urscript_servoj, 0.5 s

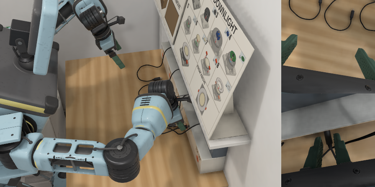R joints 124 25 -93 89 -107 79 -114, 630 -106 55, 38 0 -92, 0 -100 0, 22. L joints 138 46 -78 130 91 -99 83, 438 173 197, 42 0 -91, 0 -100 0, 110. Torso joints 355. Camera 375 -941 1067, 9 71 -70, 99 -16 -3
servoj([2.1697, 0.4395, -1.6265, 1.5505, -1.8724, 1.3751, -1.9933]) # right
rq_move(205) # right
servoj([2.4117, 0.8035, -1.3578, 2.2686, 1.5811, -1.7211, 1.4571]) # left
rq_move(0) # left
set_torso([0.355])

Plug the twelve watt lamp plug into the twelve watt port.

servoj([2.1933, 0.3611, -1.6316, 1.6804, -1.9255, 1.4866, -1.6510]) # right
servoj([2.4123, 0.8012, -1.3582, 2.2674, 1.5810, -1.7217, 1.4581]) # left
